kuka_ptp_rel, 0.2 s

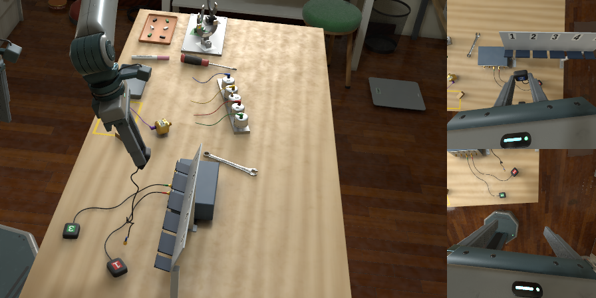R joints 122 55 -94 124 -63 98 -110, 446 -274 390, 0 0 -100, 0 -100 0, 128. L joints 113 -3 -113 77 -82 74 -81, 688 -92 278, 32 10 -94, 36 -93 2, 37. Torso joints 734. Camera 1086 -1056 1136, -17 76 -63, 96 27 8

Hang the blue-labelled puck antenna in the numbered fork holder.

R: PTP_REL {A1 -0.01, A2 -0.06, A3 -0.01, A4 -0.03, A5 0.00, A6 -0.01, A7 0.02}
L: PTP_REL {A1 -1.19, A2 -2.08, A3 -0.94, A4 -3.77, A5 -2.81, A6 -1.39, A7 -4.13}
L: GRIP(0.2)
